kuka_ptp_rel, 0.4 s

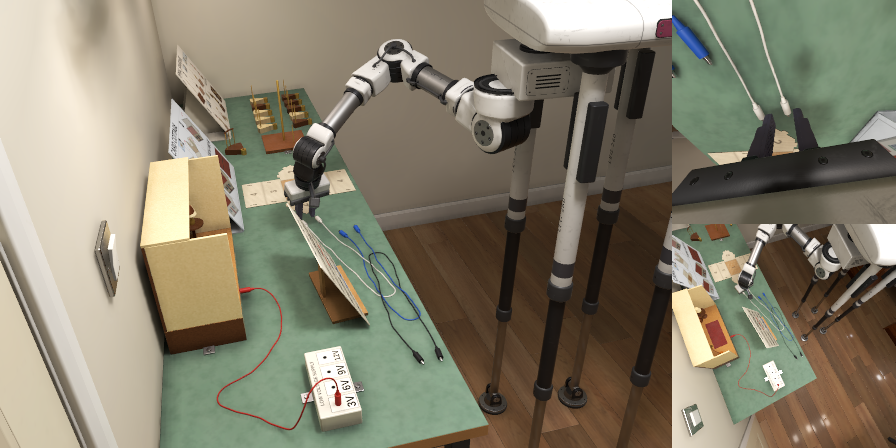R joints 62 106 -110 113 -100 76 -59, 711 -148 862, 11 -31 -94, 93 37 -1, 27. Torso joints 646. Base. Camera 697 1276 1680, -4 -86 -52, -99 9 -7

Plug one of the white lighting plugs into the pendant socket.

PTP_REL {A1 -0.51, A2 -2.17, A3 -2.46, A4 -0.86, A5 -3.23, A6 -2.20, A7 -0.37}
